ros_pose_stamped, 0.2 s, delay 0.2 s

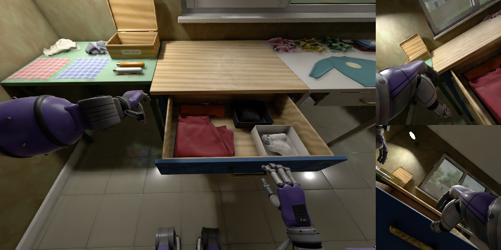R 303 -258 784, 82 3 -57, 57 2 82, 38, tips 15 20 124, 21 73 125, 4 73 125, -13 74 121. L 540 171 847, 29 -10 -95, -96 -3 -29, 90, tips 15 6 124, 21 -99 125, 4 -99 125, -12 -99 122. Base. Head 0 53. Camera 184 0 1216, 61 0 -79, 0 -100 0
right_pose: {position: {x: 0.3032, y: -0.2580, z: 0.7837}, orientation: {x: 0.616, y: 0.638, z: 0.334, w: 0.318}}
right_gripper: {position: 0.0381}
right_thumb: {thumb_x: 0.0150, thumb_y: 0.0202, thumb_z: 0.1244}
right_index: {index_x: 0.0211, index_y: 0.0734, index_z: 0.1253}
right_middle: {middle_x: 0.0041, middle_y: 0.0733, middle_z: 0.1251}
right_ring: {ring_x: -0.0129, ring_y: 0.0740, ring_z: 0.1212}
left_pose: {position: {x: 0.5400, y: 0.1708, z: 0.8468}, orientation: {x: -0.702, y: 0.695, z: -0.140, w: 0.064}}
left_gripper: {position: 0.0897}
left_thumb: {thumb_x: 0.0148, thumb_y: 0.0056, thumb_z: 0.1241}
left_index: {index_x: 0.0213, index_y: -0.0993, index_z: 0.1254}
left_middle: {middle_x: 0.0042, middle_y: -0.0990, middle_z: 0.1250}
left_ring: {ring_x: -0.0122, ring_y: -0.0994, ring_z: 0.1219}
base: {forward: 0.0000, left: 0.0000, turn_left: 0.000}
head: {pan: 0.000, tilt: 0.919}

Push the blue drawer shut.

right_pose: {position: {x: 0.2897, y: -0.2485, z: 0.7316}, orientation: {x: 0.628, y: 0.651, z: 0.308, w: 0.296}}
right_gripper: {position: 0.0384}
right_thumb: {thumb_x: 0.0151, thumb_y: 0.0200, thumb_z: 0.1245}
right_index: {index_x: 0.0211, index_y: 0.0731, index_z: 0.1252}
right_middle: {middle_x: 0.0041, middle_y: 0.0735, middle_z: 0.1251}
right_ring: {ring_x: -0.0129, ring_y: 0.0739, ring_z: 0.1212}
left_pose: {position: {x: 0.5336, y: 0.1858, z: 0.8517}, orientation: {x: -0.704, y: 0.693, z: -0.143, w: 0.067}}
left_gripper: {position: 0.0900}
left_thumb: {thumb_x: 0.0150, thumb_y: 0.0059, thumb_z: 0.1240}
left_index: {index_x: 0.0212, index_y: -0.0987, index_z: 0.1253}
left_middle: {middle_x: 0.0042, middle_y: -0.0992, middle_z: 0.1250}
left_ring: {ring_x: -0.0122, ring_y: -0.0996, ring_z: 0.1219}
base: {forward: 0.0001, left: 0.0000, turn_left: 0.000}
